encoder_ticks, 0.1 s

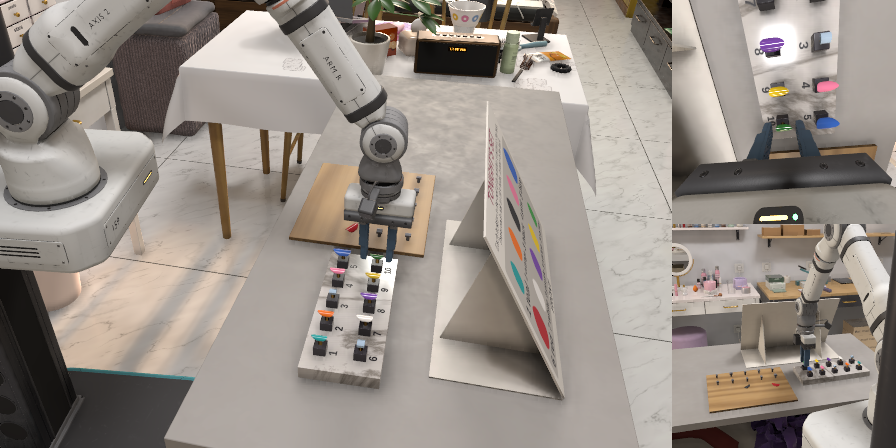R joints 1 45 100 0 35 -85, 612 -13 62, 0 0 -100, -99 12 0, 33. Torso joints 542. Base. Camera 606 -848 699, -6 82 -57, 100 9 1
2063,2561,3188,2049,2441,1086,33,542,0,0,2048

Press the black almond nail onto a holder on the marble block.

2061,2552,3190,2049,2448,1091,33,543,0,0,2048
